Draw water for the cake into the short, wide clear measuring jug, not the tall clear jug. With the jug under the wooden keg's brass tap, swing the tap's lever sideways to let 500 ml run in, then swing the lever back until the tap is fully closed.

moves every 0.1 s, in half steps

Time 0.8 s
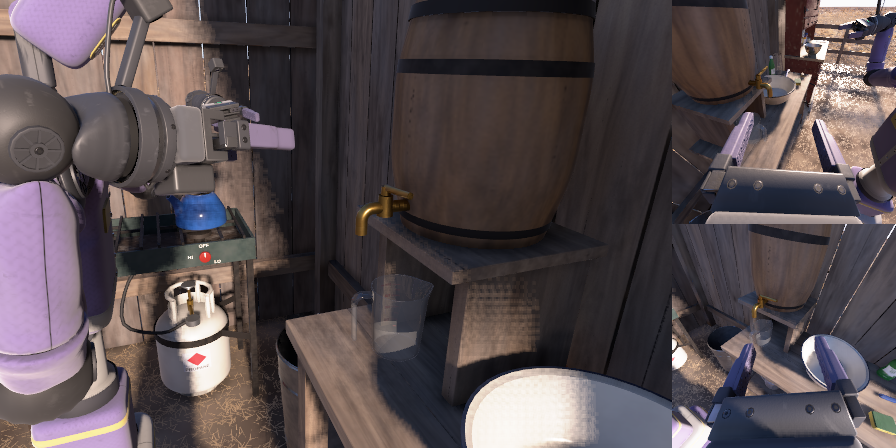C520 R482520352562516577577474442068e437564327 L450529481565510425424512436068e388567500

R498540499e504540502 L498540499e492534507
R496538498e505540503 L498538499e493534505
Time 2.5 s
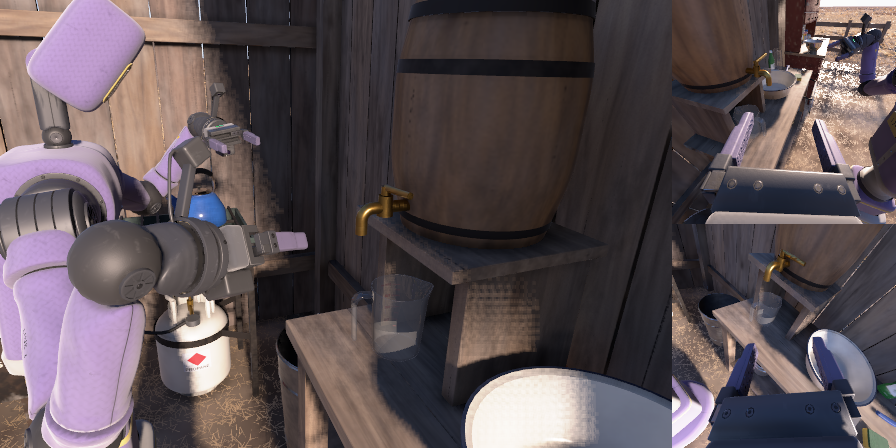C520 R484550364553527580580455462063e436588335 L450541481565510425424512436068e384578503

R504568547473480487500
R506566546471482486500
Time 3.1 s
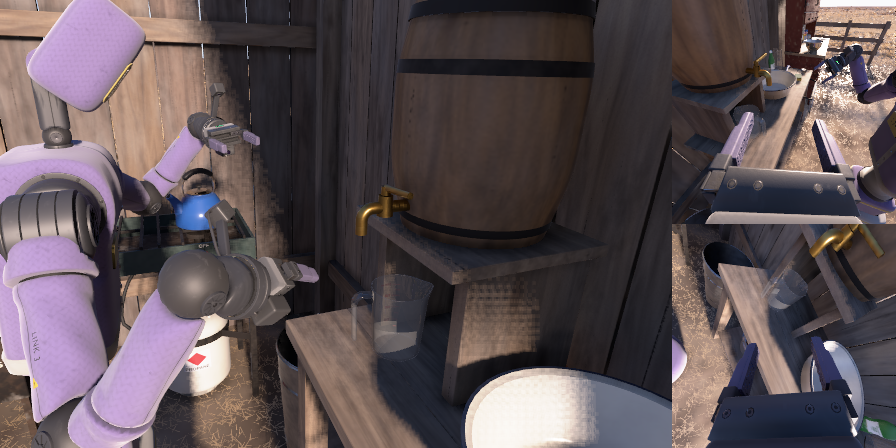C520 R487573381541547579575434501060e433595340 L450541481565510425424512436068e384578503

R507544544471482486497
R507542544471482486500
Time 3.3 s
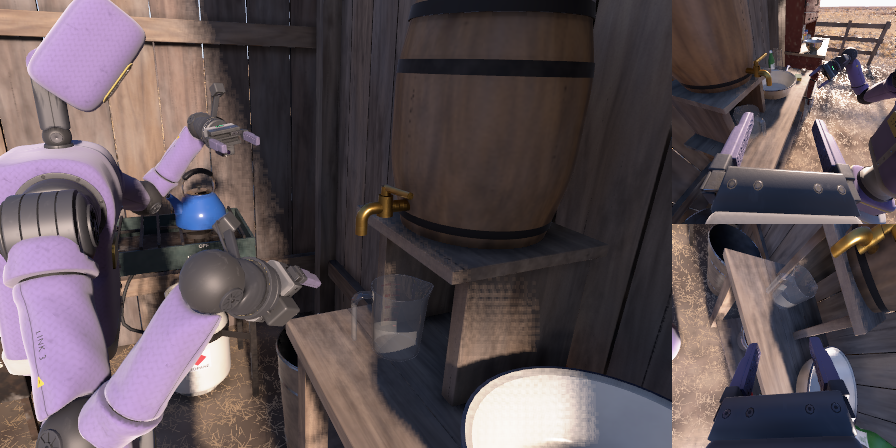C520 R488578387538553576571431513057e434595340 L450541481565510425424512436068e384578503

R507538544472482484500e520494510
R507534544472482484500e526492511
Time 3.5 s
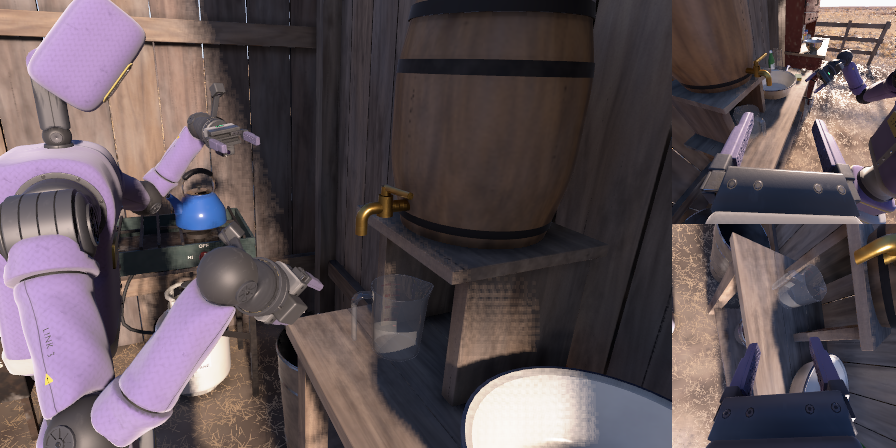C520 R489582391536557574567429523057e436594341 L450541481565510425424512436068e384577503

R507530544473482487500e531490509
R508528542473482487500e535488511
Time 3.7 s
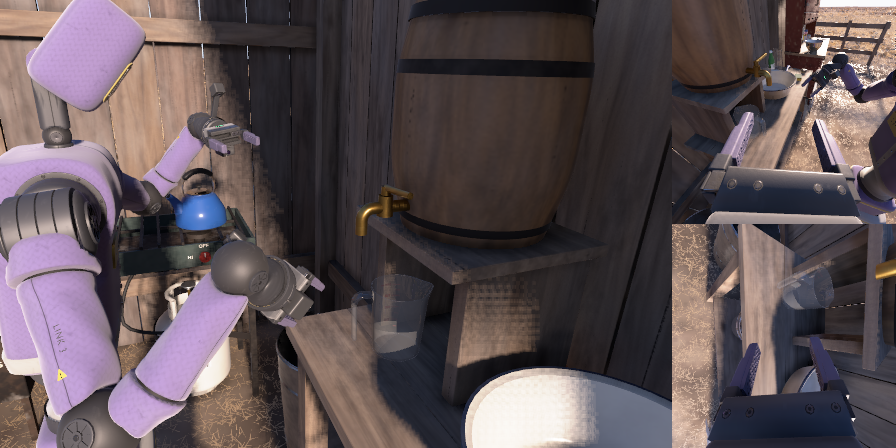C520 R490585396534563570560428535057e439593342 L450541481565510425424512436068e384578503

R508528542471482486497e535486515
R506526541471482486500e537488521
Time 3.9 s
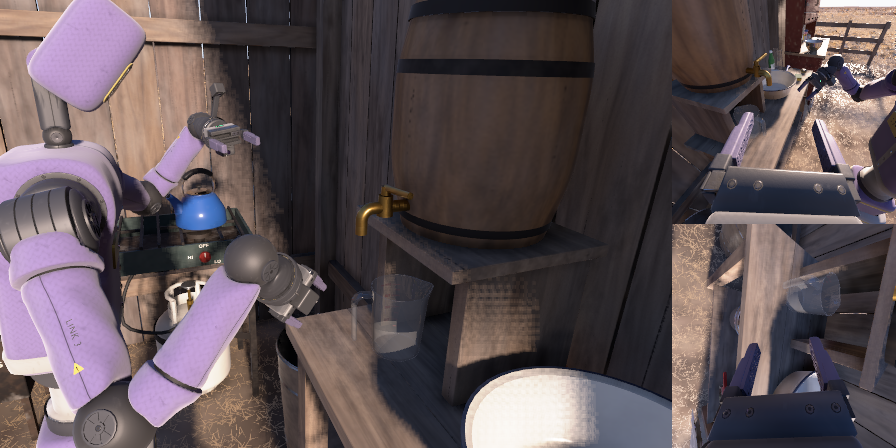C520 R491590402532570564552430550057e442592344 L450541481565510425424512436068e384577503

R506524541471482486500e536490527
R508524542472482484500e538492532
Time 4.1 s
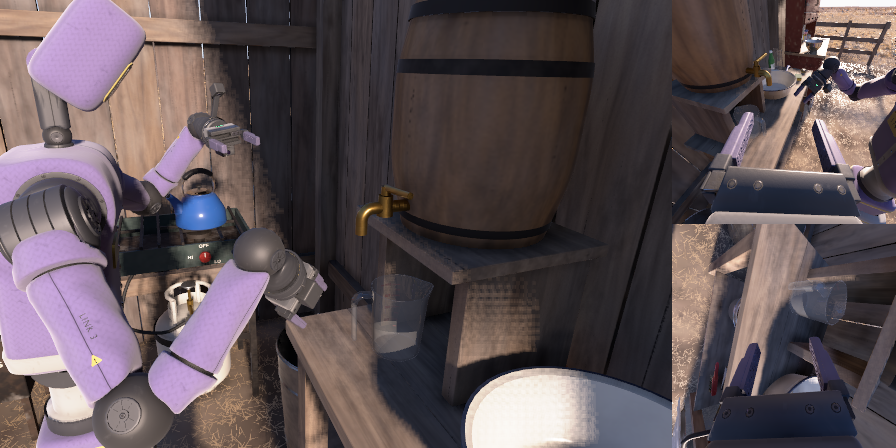C520 R492593407532575558544434561057e446591347 L450541481565510425424512436068e384577503

R508524542474482485500e535492538
R508526542473482487500
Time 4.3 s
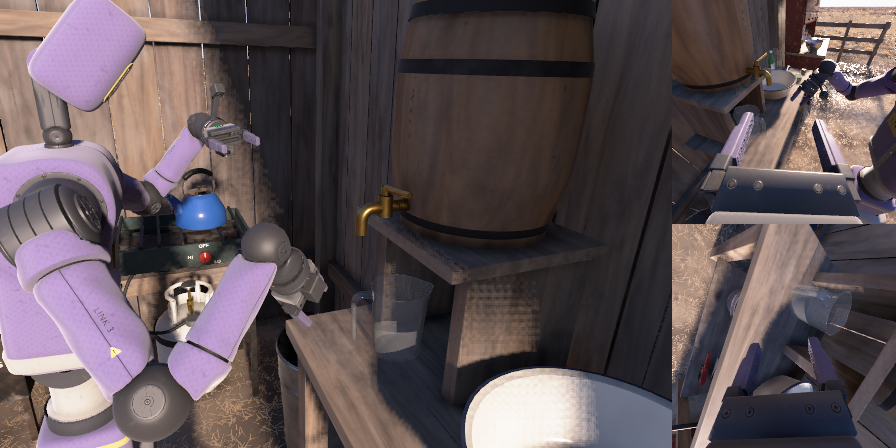C520 R493596413532579553535438570054e450591351 L450541481565510425424512436068e384578503

R508526542471482486500
R508526542472484484500
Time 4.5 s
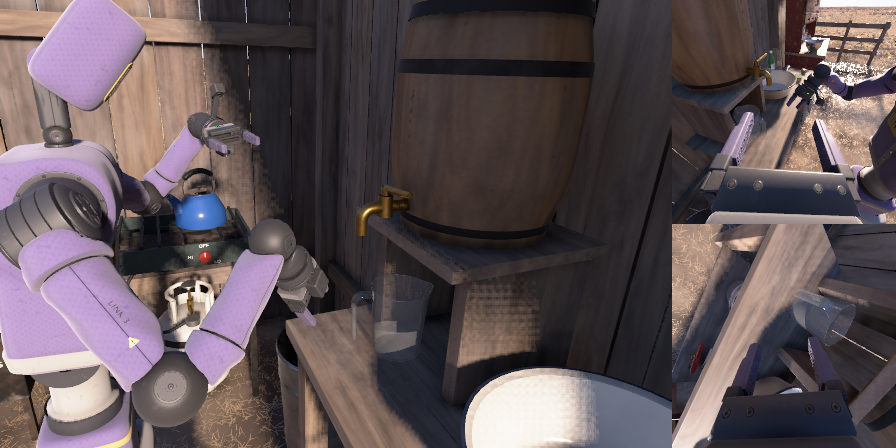C520 R493598417533581548529443577054e453590355 L450541481565510425424512436068e384577503

R509526540472484484500
R511526541471482486500
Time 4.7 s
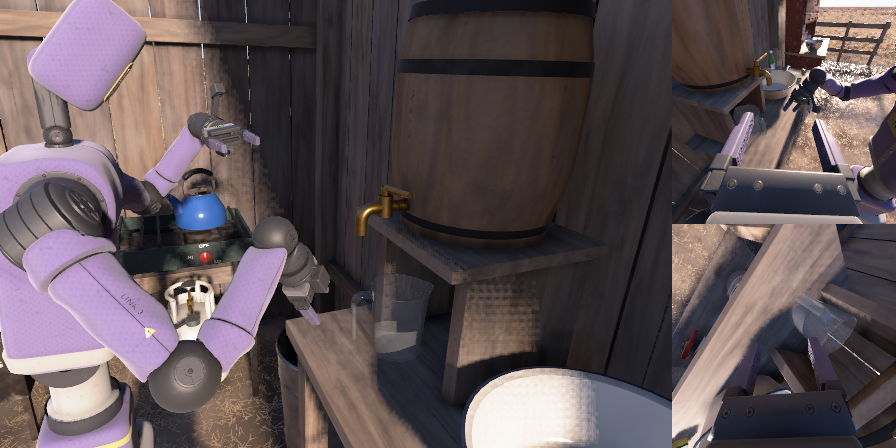C520 R494602423535585540518452586054e456589360 L450541481565510425424512436068e384578503

R511526541473482487500
R513528540473482487500
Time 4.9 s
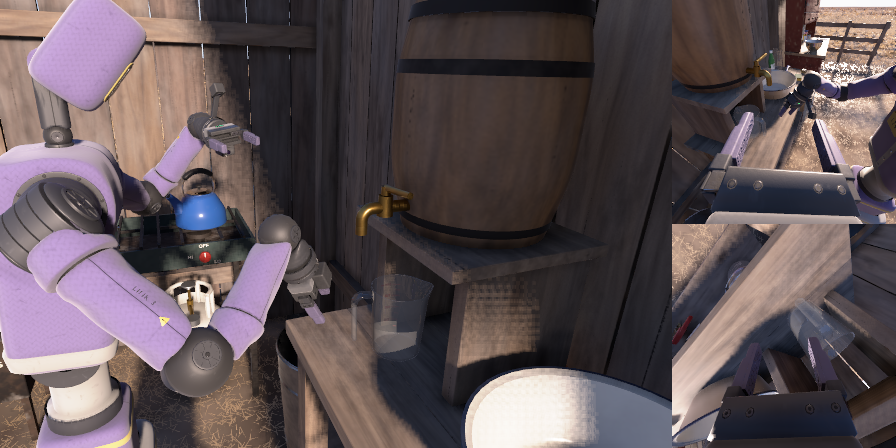C520 R495604427536587535511459591054e458588366 L450541481565510425424512436068e384578503

R513530540474482485500
R512530542472484484500e518480549
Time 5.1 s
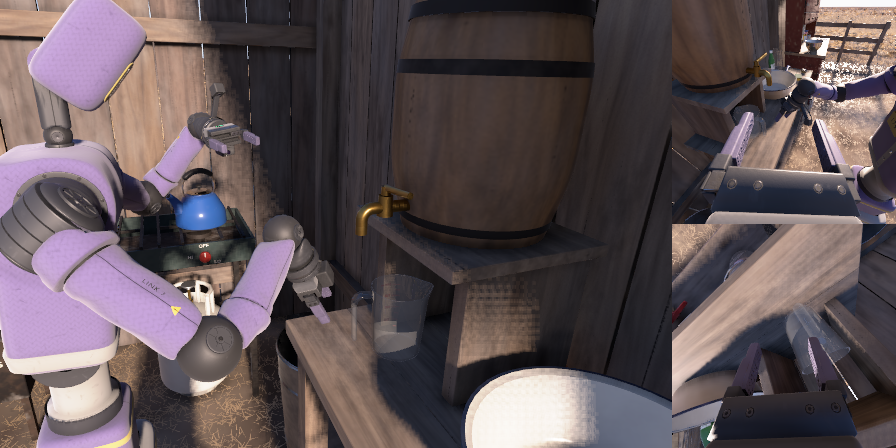C520 R497608432538588528502469595054e460587371 L450541481565510425424512436068e384578503

R513530540472484484500e521472551
R514530538474482485500e521466551
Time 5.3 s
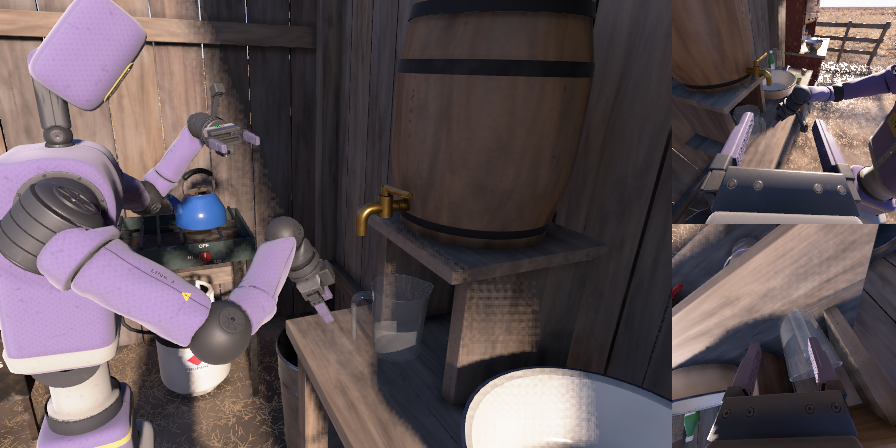C520 R499613438543588520492482598054e462584376 L450541481565510425424512436068e384578503

R514528538475484487500e516464553
R512522529479488489500e512468548
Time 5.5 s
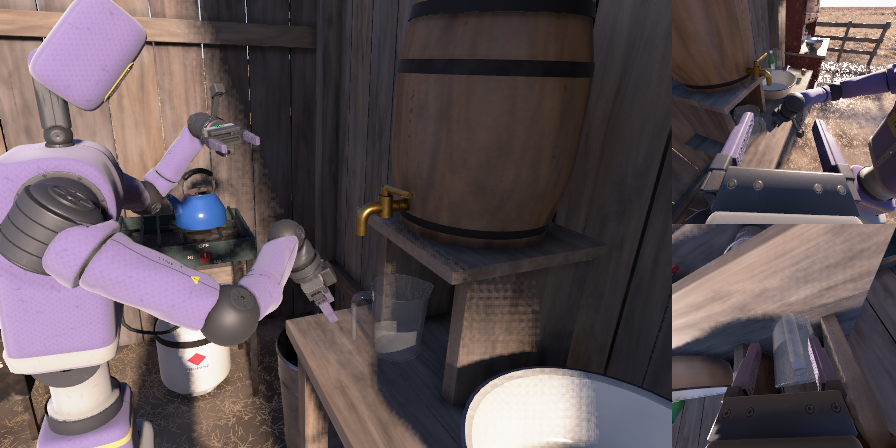C520 R500616443546588514484492598054e464581382 L450541481565510425424512436068e384577503

R511516519485490490500e506476537
R505506507e504486522
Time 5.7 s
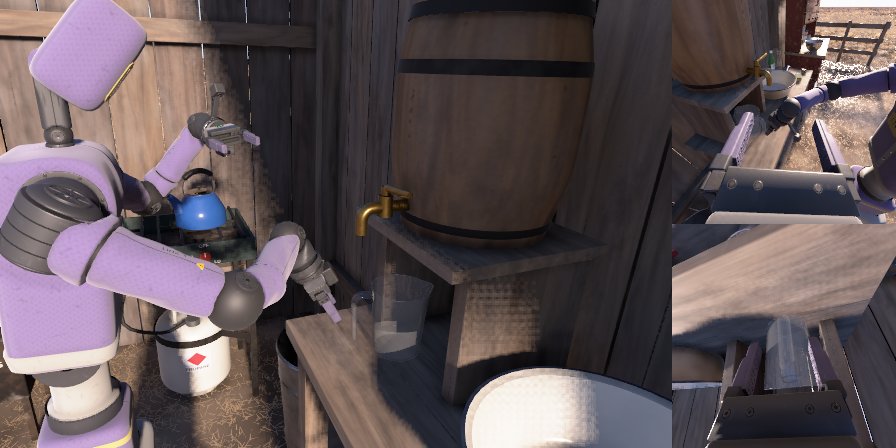C520 R501618446549587510480500598054e464578386 L450541481565510425424512436068e384577503

hold
R500498496500500500500
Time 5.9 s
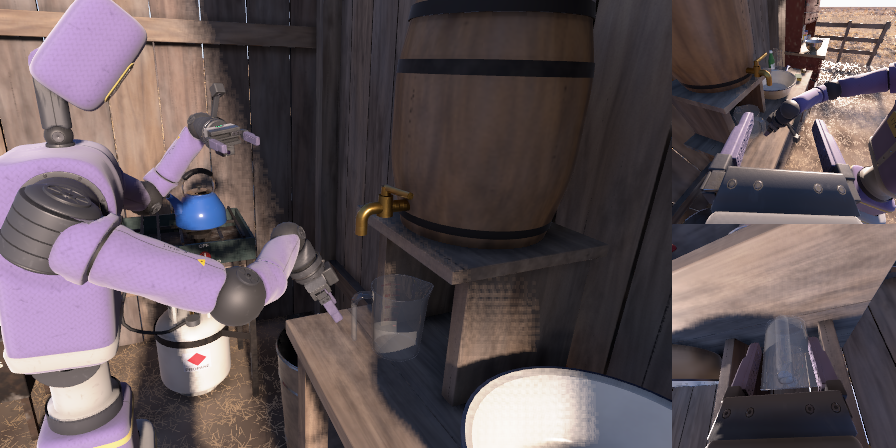C520 R501618446549586510480500598054e465577386 L450541481565510425424512436068e384578503

hold
hold
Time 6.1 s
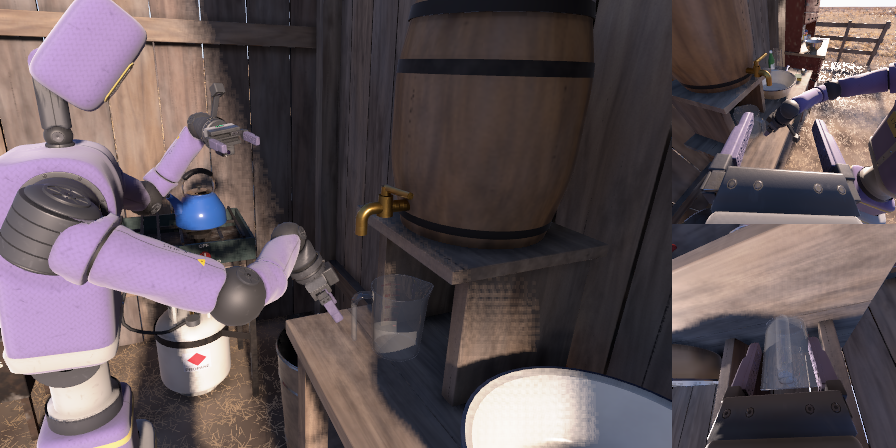C520 R502618446549586510479500598054e465577386 L450541481565510425424512436068e384578503

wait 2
R498498495
R496498494
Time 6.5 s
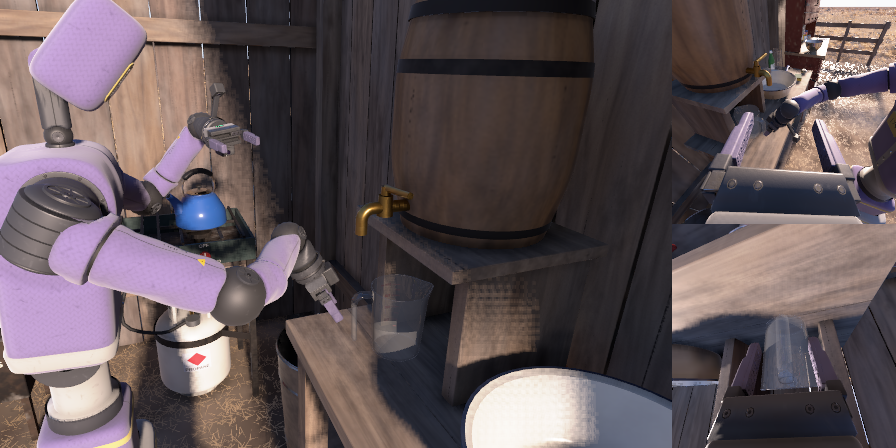C520 R502618446549586510480500598054e465577386 L450541481565510425424512436068e384578503

hold
hold
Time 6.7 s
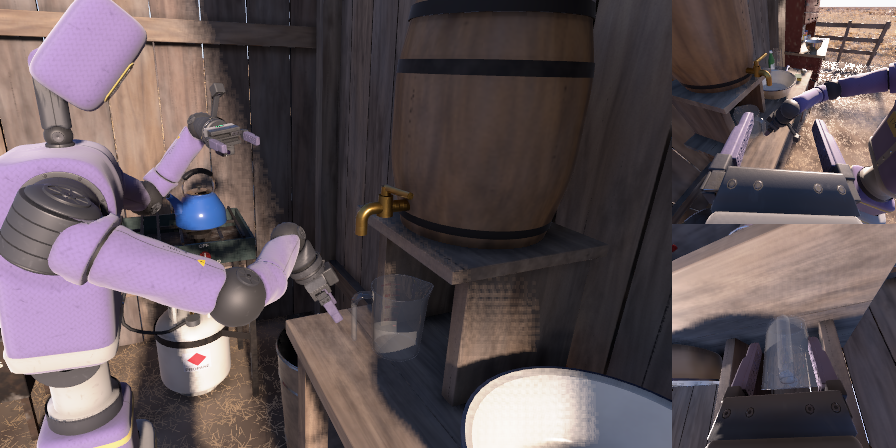C520 R501618446549586510480500598054e465577386 L450541481565510425424512436068e384578503

hold
R507500499
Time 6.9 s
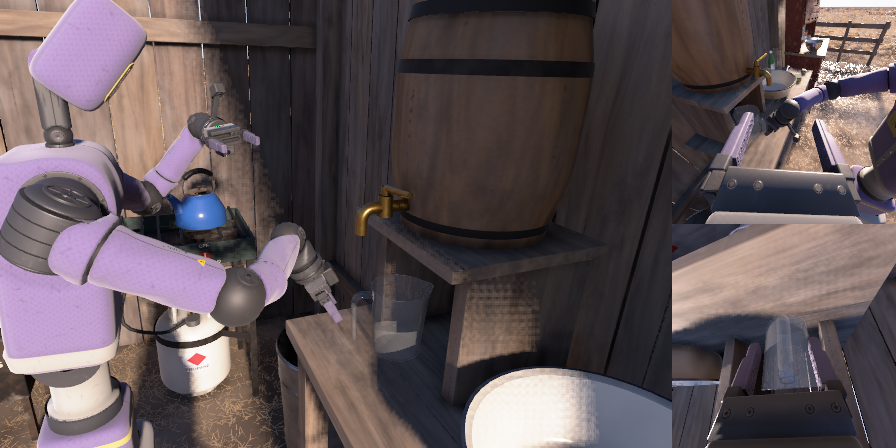C520 R502618446549587510480500598054e465577386 L450541481565510425424512436068e384578503

R516502499500500500495
R524504501
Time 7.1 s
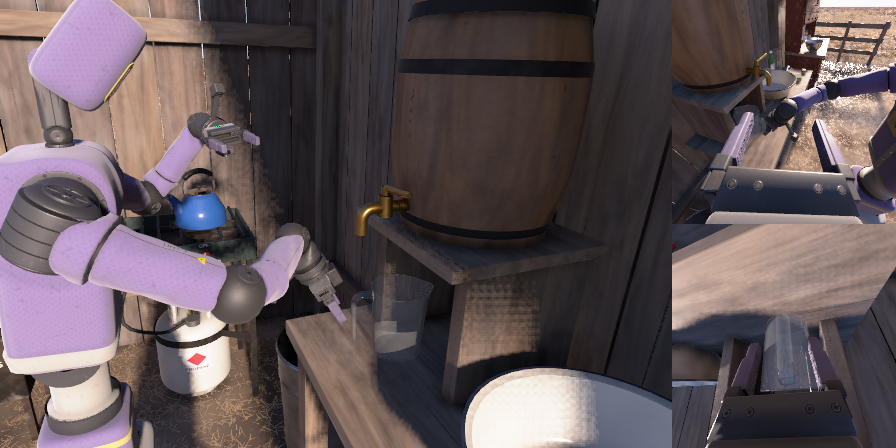C520 R504619446549587510480501598051e465577387 L450541481565510425424512436068e384578503

R530506502500498500492
R534506504
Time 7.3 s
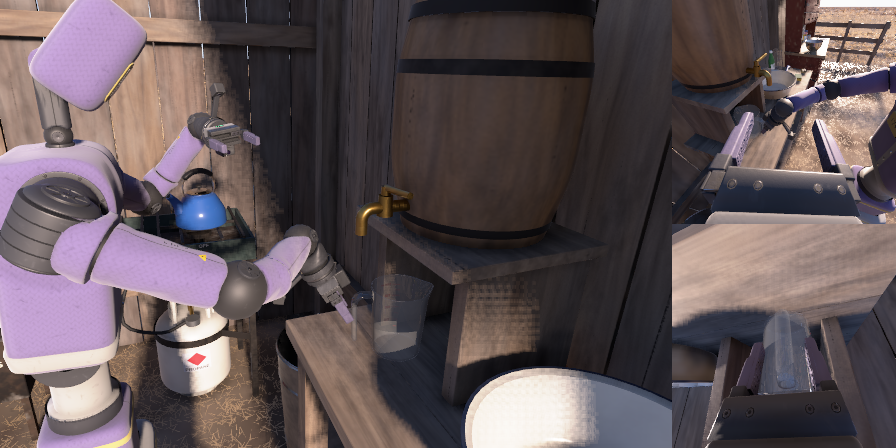C520 R507620447549587510479501598046e465576389 L450541481565510425424512436068e384578503

R532506503
R526504502
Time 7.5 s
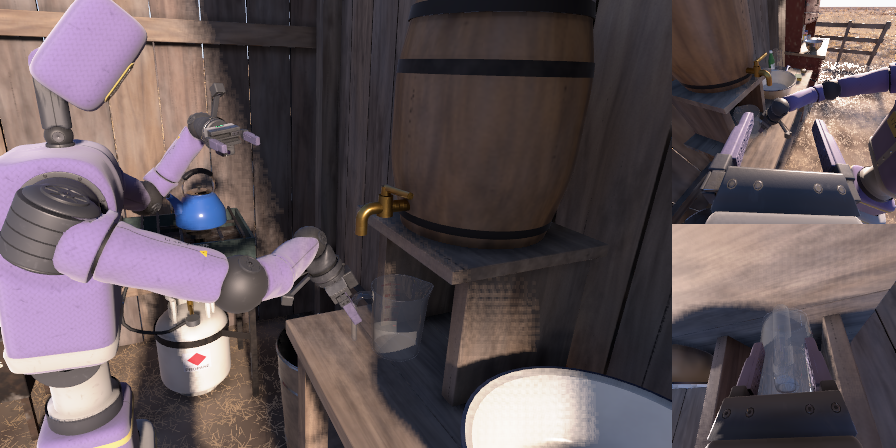C520 R511621447549587510479501598046e465575391 L450541481565510425424512436068e384578503

R518502500
R508500497
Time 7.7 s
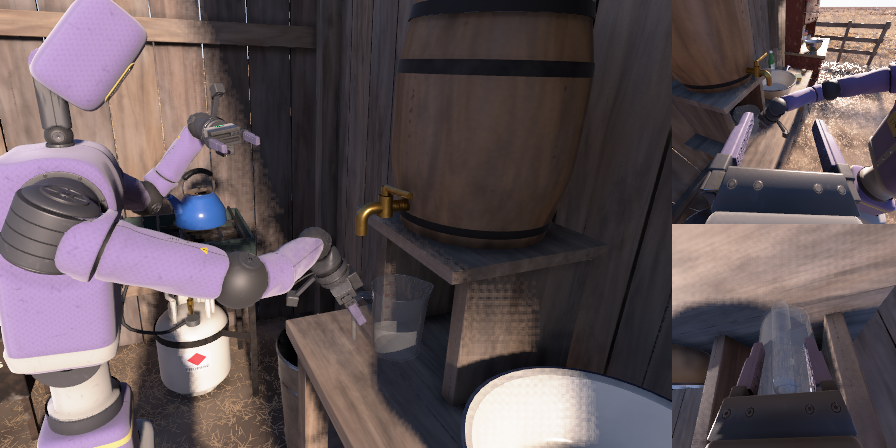C520 R513621448549587510479501598046e464574393 L450541481565510425424512436068e384578503

R502498496501498498497
hold
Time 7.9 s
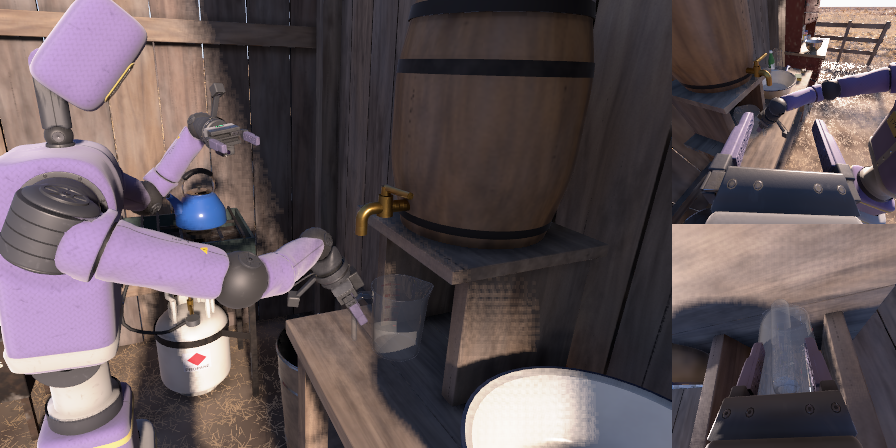C520 R514621448549586511478501598046e464574393 L450541481565510425424512436068e384578503

hold
R496498496500500500460
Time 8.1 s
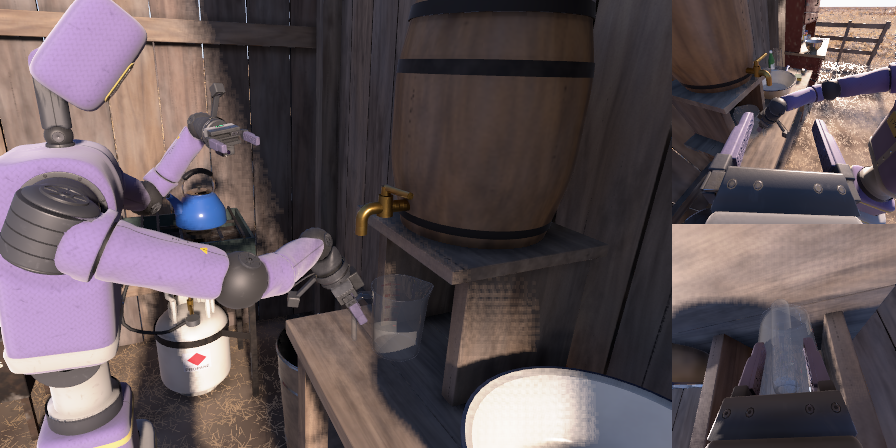C520 R514621448549586511478501598036e464574393 L450541481565510425424512436068e384578503

R496498496500500500460
R497498496502500501471
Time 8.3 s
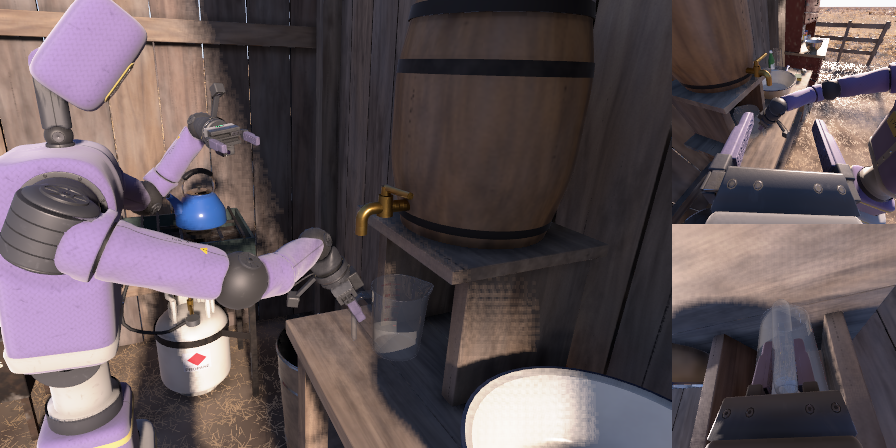C520 R514621448549586511478501598022e464574392 L450541481565510425424512436068e384578503

hold
hold
R497498496
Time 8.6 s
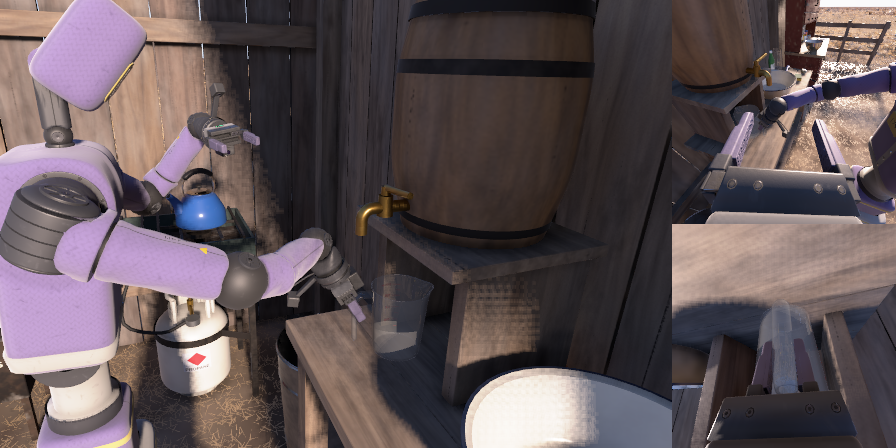C520 R514621448549586511478500598022e464574392 L450541481565510425424512436068e384578503

hold
R497498496500500500500
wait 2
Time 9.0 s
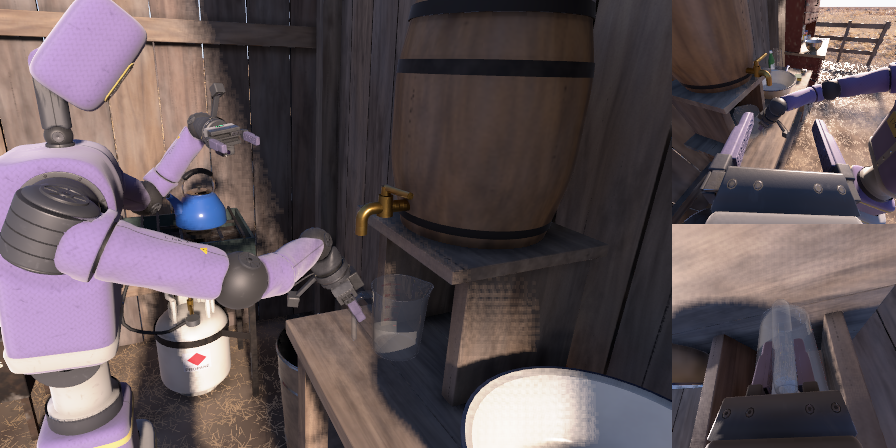C520 R514621448549586511478500598022e464574393 L450541481565510425424512436068e384578503

R497490496
R495484493
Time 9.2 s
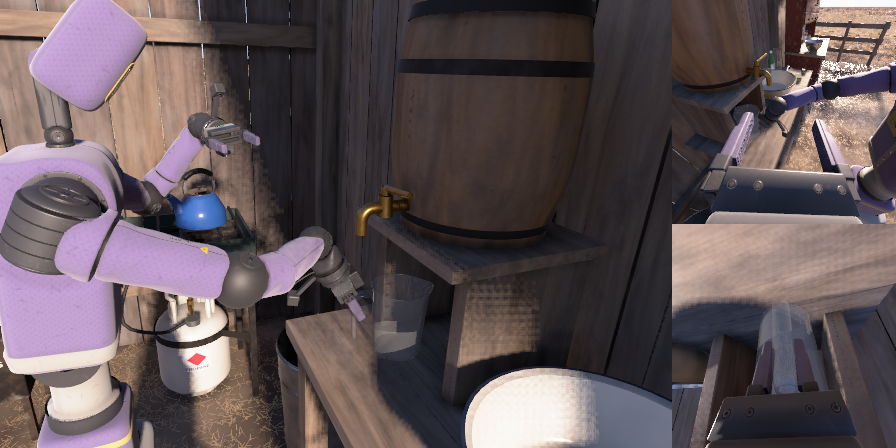C520 R514620448549587511478500598022e465574392 L450541481565510425424512436068e384578503

R485482486
R471486474
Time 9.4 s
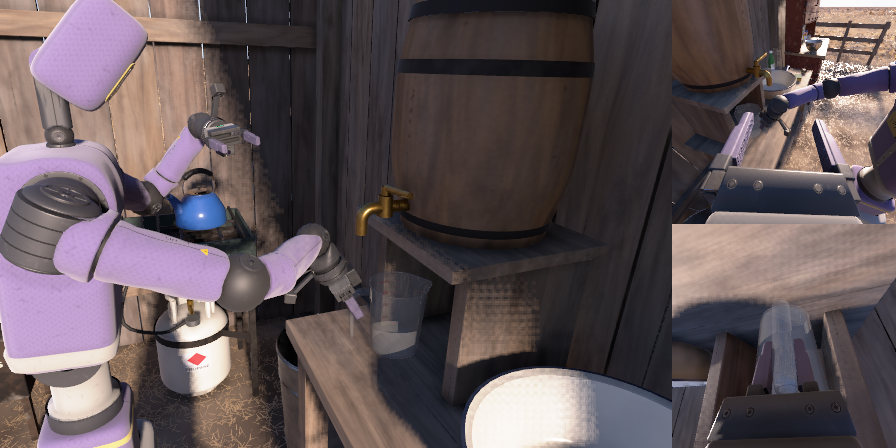C520 R512619446549587511478500598022e465574390 L450541481565510425424512436068e384578503

R460490464
R454496459
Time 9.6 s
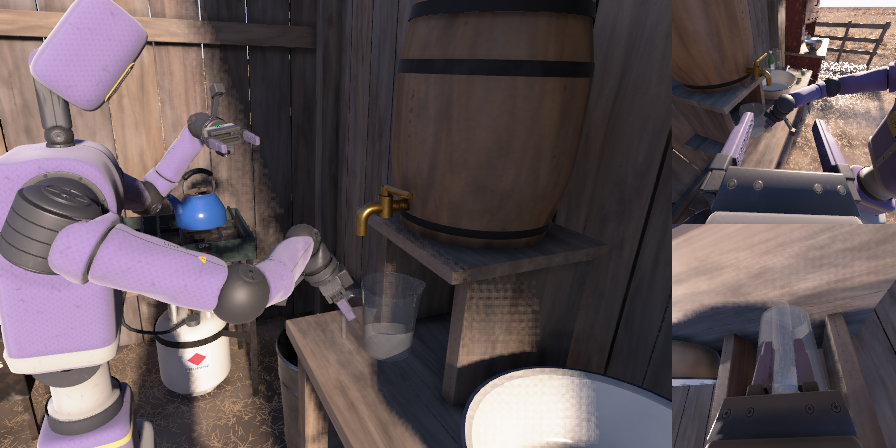C520 R507618442549586511478500598022e466575384 L450541481565510425424512436068e384578503

R451500455e496520453
R451500455
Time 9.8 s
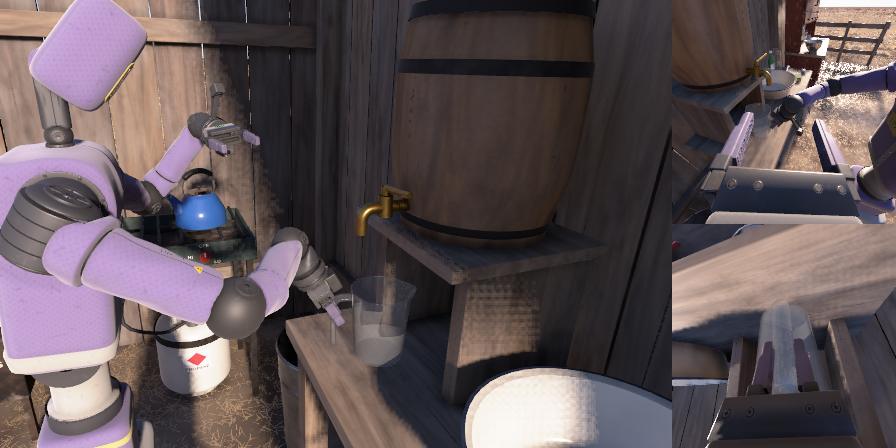C520 R503618439549586511478500598022e466577379 L450541481565510425424512436068e384578503

R453500456
R452500458
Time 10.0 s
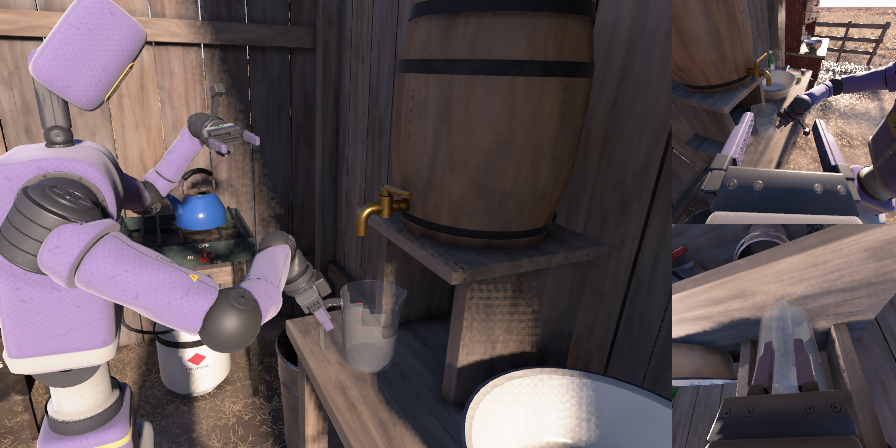C520 R497618433549586511478500598022e465579373 L450541481565510425424512436068e384578503

R458502463
R467504468
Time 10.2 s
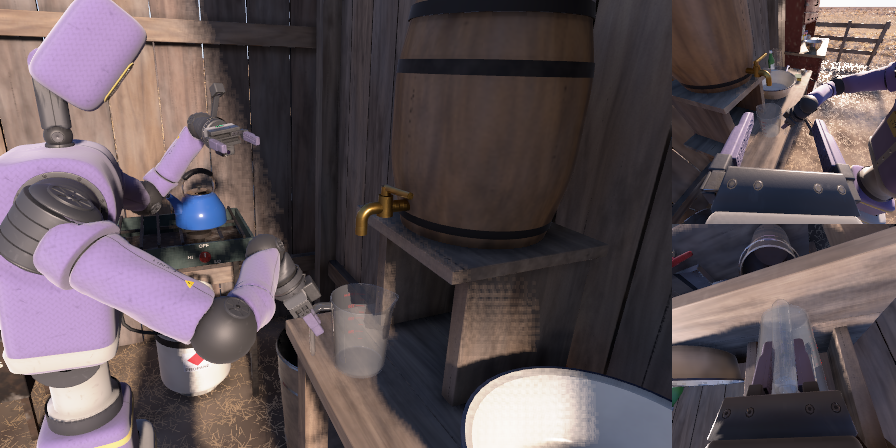C520 R493618430549586511478500598022e464580369 L450541481565510425424512436068e384578503

R479508480
R491512491
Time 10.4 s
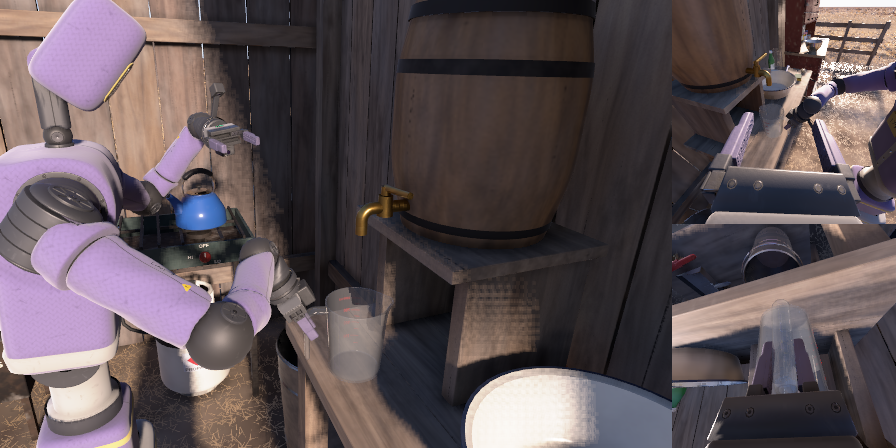C520 R491619428549587511478500598022e464580367 L450541481565510425424512436068e384578503

R497512496
R499508497
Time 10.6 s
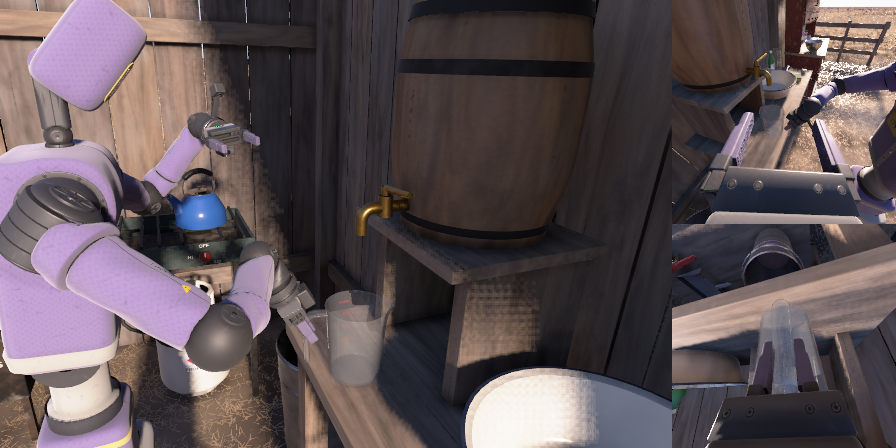C520 R491621428549587511478500598022e463581367 L450541481565510425424512436068e384578503

R499504497
hold
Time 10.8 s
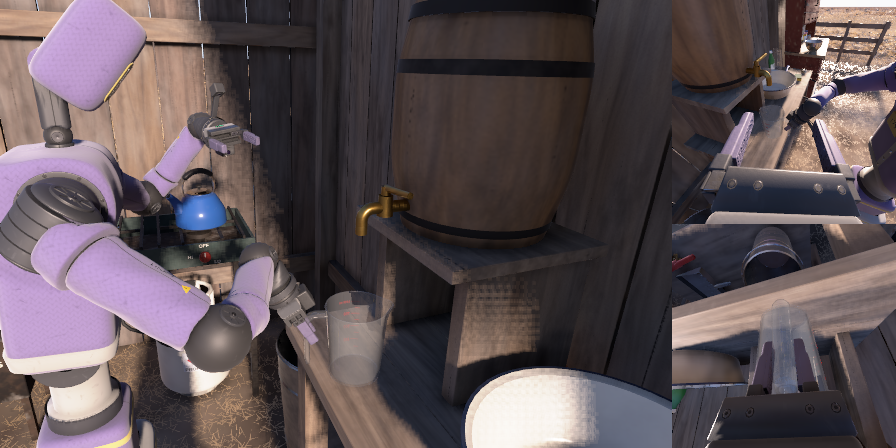C520 R491621428549586511478500598022e463581367 L450541481565510425424512436068e384578503

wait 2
R499500497500500500522
hold
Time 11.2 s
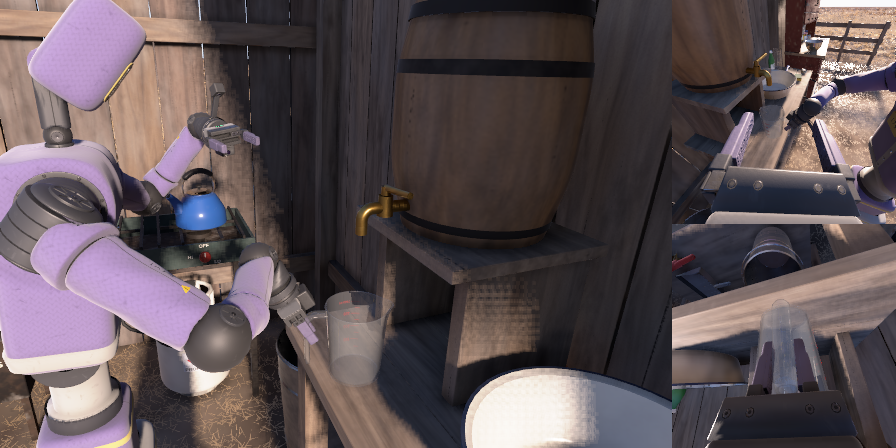C520 R491621428549586511478500598022e463581366 L450541481565510425424512436068e384578503

hold
hold
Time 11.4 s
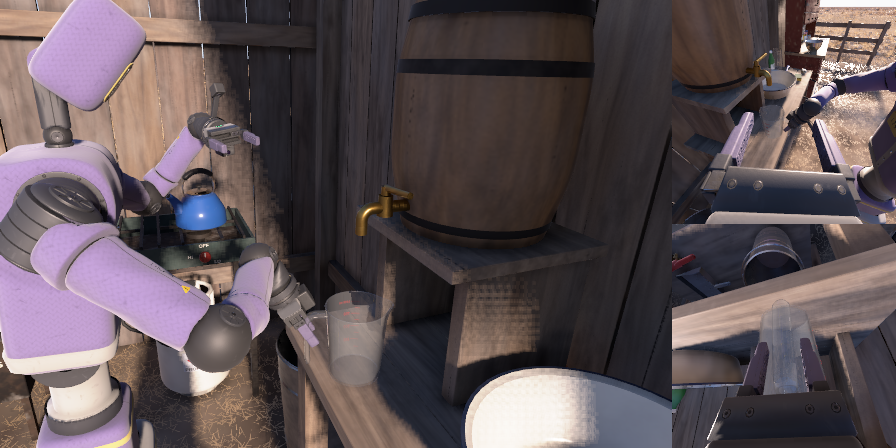C520 R491622428549586511478500598043e463581367 L450541481565510425424512436068e384578503

hold
hold
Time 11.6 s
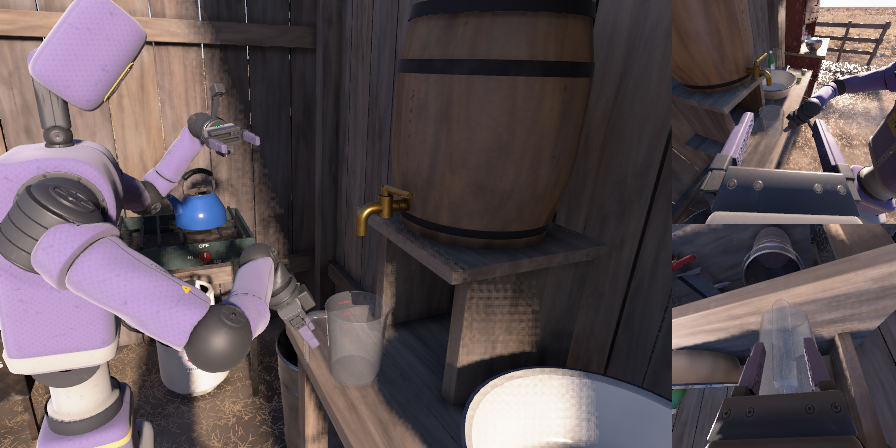C520 R491622428549586511478500598044e463581367 L450541481565510425424512436068e384578503

R488496496500500500504
R475494492
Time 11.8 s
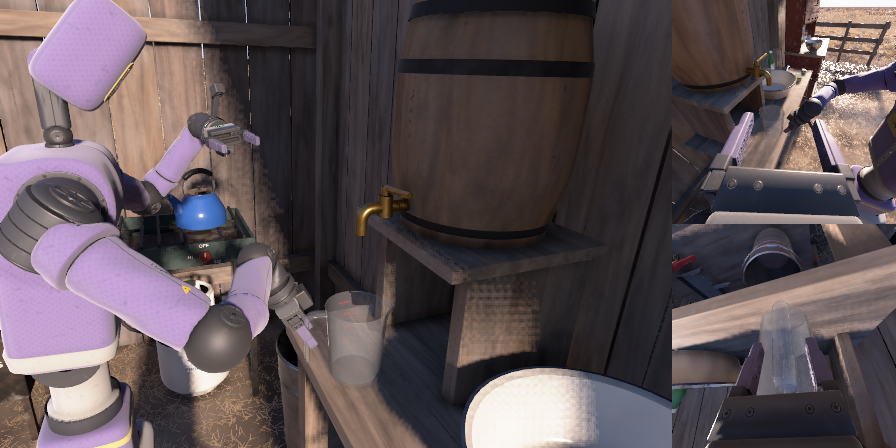C520 R490621428549586511478500598048e463581366 L450541481565510425424512436068e384578503

R463488488502502501504
R451480487
